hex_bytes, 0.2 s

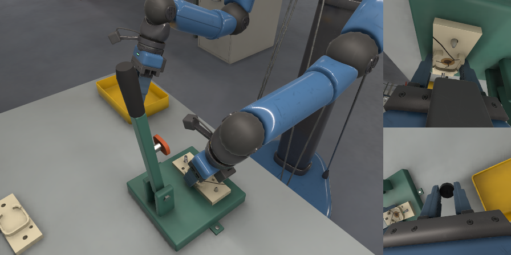R -140 456 642, -30 90 -32, -40 19 90, 27. L 23 540 451, -29 89 36, -78 0 -63, 55. Base. Camera 590, 0 66 75, 100 -1 0

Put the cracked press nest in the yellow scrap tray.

800800800800800800BF07FE8057FB7F87F7805846800800800
